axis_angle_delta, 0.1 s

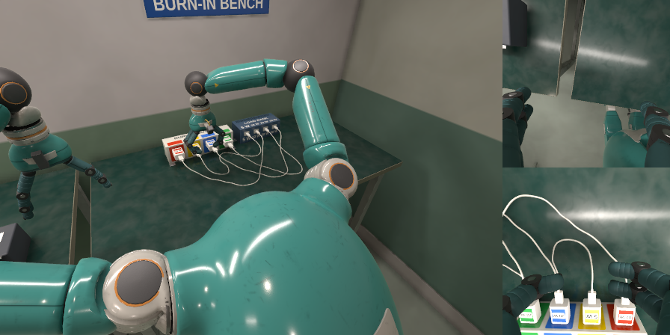R 515 -93 130, -1 -3 -100, 8 100 -3, 47, tips 0 -33 129, 12 31 131, -12 31 131. L 391 301 224, -1 0 -100, 0 -100 0, 126, tips 0 75 145, 12 -74 147, -12 -74 147. Base. Camera -142 193 600, 63 -47 -62, -58 -81 2

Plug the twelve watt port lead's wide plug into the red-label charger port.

right position: -2.8 -2.4 1.1; rotation: -0.25 0.97 -0.04 0.5; gripper: 4.6; thumb: 0.0 0.0 0.0; index: 0.0 0.0 0.0; middle: 0.0 0.0 0.0
left position: 0.0 0.0 0.0; rotation: 0.98 -0.18 -0.03 0.1
